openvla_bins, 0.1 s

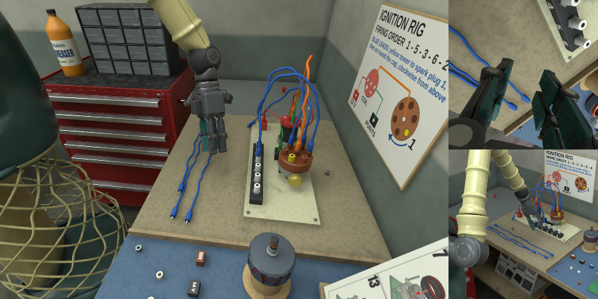R -29 -11 655, 9 96 25, 46 18 -87, 37. Base. Camera 520, -1 -79 -61

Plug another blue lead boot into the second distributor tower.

125 131 124 122 115 131 87 128 128 128
